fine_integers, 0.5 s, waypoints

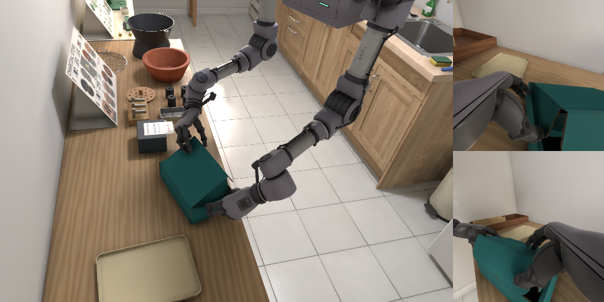R 424 -80 935, 8 70 -71, 96 14 24, 64, tips 17 9 125, 24 88 126, 5 89 125, -11 41 61, -27 38 56. L 485 129 884, 0 -71 -71, -99 -7 8, 71, tips 16 -3 124, 24 -89 125, 5 -90 125, -11 -40 66, -27 -37 60. Base. Camera 977 657 1748, -51 -54 -67, -77 63 8
42428,-8009,93545,-15956,-20240,-9042,6423,1714,924,12540,2422,8809,12624,500,8885,12533,-1148,4085,6114,-2722,3807,5559,48472,12927,88445,18355,-16540,6830,7144,1613,-288,12403,2435,-8899,12504,500,-8964,12492,-1129,-3996,6609,-2700,-3742,5957,0,0,0

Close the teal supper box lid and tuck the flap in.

43852,-8296,91932,-15996,-20455,-9229,4347,1516,1321,12470,2363,8255,12539,500,8172,12538,-1150,4108,5952,-2728,3884,5386,48193,12922,87833,18355,-16800,6975,5615,313,-1485,12342,2433,-8832,12508,500,-8954,12472,-1133,-3993,6615,-2702,-3741,5965,8,1,2
